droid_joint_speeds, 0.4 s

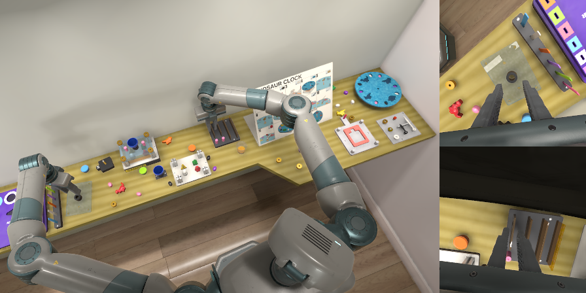R joints 87 15 -93 67 -92 85 -124, 729 -70 913, 0 -1 -100, -6 -100 0, 17. L joints 99 56 -113 63 -78 78 -29, 670 586 935, 0 0 -100, 55 83 0, 42. Torso joints 711. Base. Camera 61 143 2041, 44 -16 -88, -40 -92 -3

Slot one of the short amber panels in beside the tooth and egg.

[-0.02, -0.01, -0.01, -0.02, -0.01, -0.01, -0.01, 0.86, 0.00, 0.00, 0.00, 0.00, 0.00, 0.00, 0.00, 0.67, 0.000, 0.000, 0.000, 0.000]
